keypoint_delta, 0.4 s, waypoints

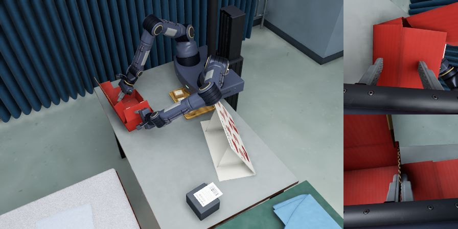R -411 1300 1411, -57 76 -31, -49 0 87, 2. L -259 1257 1199, -57 56 60, -29 -83 48, 66. Base. Camera 2132, -4 72 69, 100 6 0

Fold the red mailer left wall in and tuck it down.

R499506497507506505511506496 L498478549500555475521532441
